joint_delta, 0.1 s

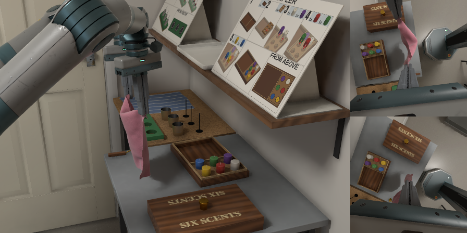R joints 132 11 -115 92 -52 79 -42, 568 -8 288, 5 -7 -100, -94 -33 -2, 2. L joints 117 42 -95 105 117 -87 -27, 558 169 274, 0 -20 -98, -100 1 0, 2. Torso joints 572. Base. Camera 324 -1124 751, 27 88 -39, 95 -30 -1

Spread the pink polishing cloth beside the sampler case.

R497537480532529447633501 L535472478494485439534498 B500500500
